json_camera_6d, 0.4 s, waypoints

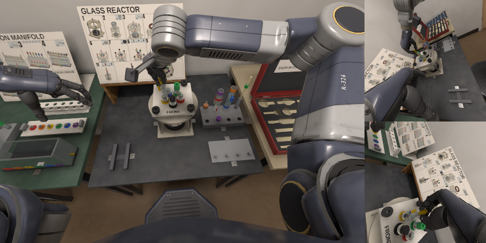R -73 -146 497, 19 37 91, -68 -62 39, 1, tips 15 38 124, 25 58 126, 6 50 125, -10 43 56, -22 42 51. L -322 -34 393, 0 54 84, -86 43 -27, 96, tips 15 11 123, 24 -105 124, 6 -105 125, -10 -40 66, -22 -39 59. Base. Camera 608, 0 -54 -84
{"right": {"position": [-0.073, -0.146, 0.497], "rotation": [-0.708, 0.693, -0.137, -0.681, -0.618, 0.393], "gripper": 0.001, "thumb": [0.015, 0.038, 0.124], "index": [0.025, 0.058, 0.126], "middle": [0.006, 0.050, 0.125], "ring": [-0.010, 0.043, 0.056], "little": [-0.022, 0.042, 0.051]}, "left": {"position": [-0.322, -0.034, 0.393], "rotation": [0.510, 0.726, -0.462, -0.860, 0.432, -0.272], "gripper": 0.096, "thumb": [0.015, 0.011, 0.123], "index": [0.024, -0.105, 0.124], "middle": [0.006, -0.105, 0.125], "ring": [-0.010, -0.040, 0.066], "little": [-0.022, -0.039, 0.059]}, "base": [0.000, 0.000, 0.000]}

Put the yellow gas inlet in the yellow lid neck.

{"right": {"position": [-0.071, -0.145, 0.497], "rotation": [-0.734, 0.662, -0.152, -0.664, -0.653, 0.364], "gripper": 0.000, "thumb": [0.019, 0.052, 0.119], "index": [0.021, 0.043, 0.120], "middle": [0.006, 0.048, 0.124], "ring": [-0.010, 0.043, 0.056], "little": [-0.022, 0.042, 0.051]}, "left": {"position": [-0.322, -0.034, 0.393], "rotation": [0.510, 0.725, -0.462, -0.860, 0.432, -0.271], "gripper": 0.096, "thumb": [0.015, 0.011, 0.123], "index": [0.024, -0.105, 0.125], "middle": [0.006, -0.105, 0.125], "ring": [-0.010, -0.040, 0.065], "little": [-0.021, -0.039, 0.059]}, "base": [0.000, 0.000, 0.000]}
